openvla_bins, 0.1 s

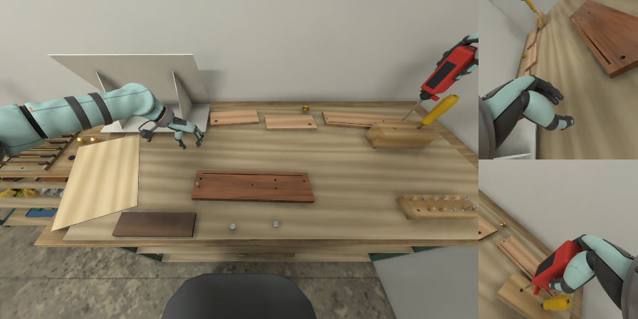R 548 -231 436, -11 58 81, 1 -81 58, 34, tips 2 16 103, 16 62 105, 5 65 105. L -170 -51 582, -2 65 76, -95 22 -22, 34, tips 13 -16 105, 18 -62 105, 4 -63 105. Base. Head 0 42. Camera 480, 0 -62 -79

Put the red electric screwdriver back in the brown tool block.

128 131 132 128 127 128 62 128 128 128 128 128 128 128 128 128 128 128 128 128 128 128 108 128 128 128 128 128 128 128 128 128 128 128 128 128 128
